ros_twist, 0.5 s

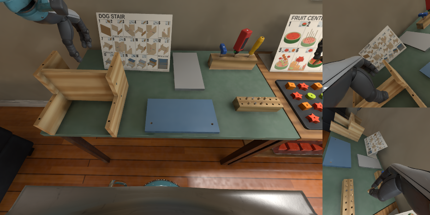R 513 -511 1111, 0 0 -100, 71 71 0, 0, tips 16 37 124, 17 54 125, 6 45 63. L 494 244 1137, -1 0 -100, -100 -1 1, 59, tips 16 -9 124, 21 -83 125, 4 -83 125. Base. Camera 133 1 1369, 56 1 -83, 2 -100 0

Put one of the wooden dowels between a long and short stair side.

right_twist: {linear: {x: 0.000, y: 0.000, z: 0.000}, angular: {x: 0.00, y: 0.00, z: 0.00}}
right_gripper: {position: 0.000}
right_thumb: {thumb_x: 0.000, thumb_y: 0.000, thumb_z: 0.000}
right_index: {index_x: 0.000, index_y: 0.000, index_z: 0.000}
right_middle: {middle_x: 0.000, middle_y: 0.000, middle_z: 0.000}
left_twist: {linear: {x: 0.000, y: 0.000, z: 0.000}, angular: {x: 0.00, y: 0.00, z: 0.00}}
left_gripper: {position: 0.059}
left_thumb: {thumb_x: 0.000, thumb_y: 0.000, thumb_z: 0.000}
left_index: {index_x: 0.000, index_y: 0.000, index_z: 0.000}
left_middle: {middle_x: 0.000, middle_y: 0.000, middle_z: 0.000}
cmd_vel: {linear: {x: 0.001, y: 0.058}, angular: {z: 0.273}}
